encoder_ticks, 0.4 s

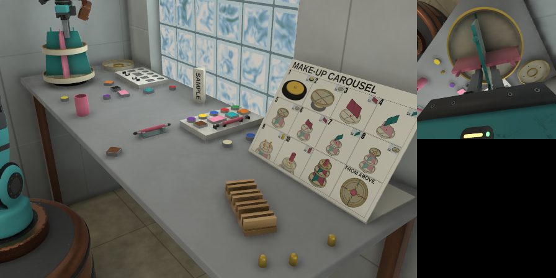R joints -27 7 91 0 82 77, 653 304 206, -1 0 -100, 77 64 0, 19. Base. Camera -443 -1094 516, 76 48 -43, 54 -84 0
1740,2124,3088,2053,2981,2923,19,0,0,2048

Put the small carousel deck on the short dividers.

1742,2130,3023,2053,3041,2905,19,0,0,2048
